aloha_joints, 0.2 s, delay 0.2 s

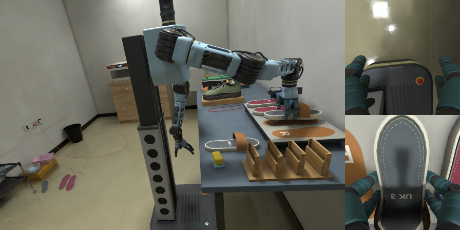R joints 67 7 -78 53 66 -83 -43, 559 -51 895, 0 0 -100, 5 100 0, 66, tips 18 -41 131, 19 41 131, -19 42 131, -19 -42 131. L joints -2 16 -113 35 -17 -40 -55, 14 275 496, 16 24 -96, 99 -7 14, 112, tips 19 66 131, 19 -66 131, -19 -66 131, -19 66 131. Torso joints 779. Base. Camera 149 -912 1281, -14 92 -37, 99 10 -14
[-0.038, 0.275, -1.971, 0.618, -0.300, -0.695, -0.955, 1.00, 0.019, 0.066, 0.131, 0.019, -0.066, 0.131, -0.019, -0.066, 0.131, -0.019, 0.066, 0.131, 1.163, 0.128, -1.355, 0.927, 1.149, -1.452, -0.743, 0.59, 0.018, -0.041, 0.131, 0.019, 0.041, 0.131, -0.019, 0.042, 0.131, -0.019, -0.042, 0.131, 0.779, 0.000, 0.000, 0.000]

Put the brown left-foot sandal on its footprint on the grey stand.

[-0.038, 0.274, -1.971, 0.616, -0.301, -0.695, -0.954, 1.00, 0.019, 0.066, 0.131, 0.019, -0.066, 0.131, -0.019, -0.066, 0.131, -0.019, 0.066, 0.131, 1.129, 0.086, -1.370, 0.843, 1.132, -1.395, -0.836, 0.45, 0.019, -0.031, 0.131, 0.019, 0.025, 0.130, -0.019, 0.024, 0.130, -0.019, -0.025, 0.130, 0.779, 0.000, 0.000, 0.000]
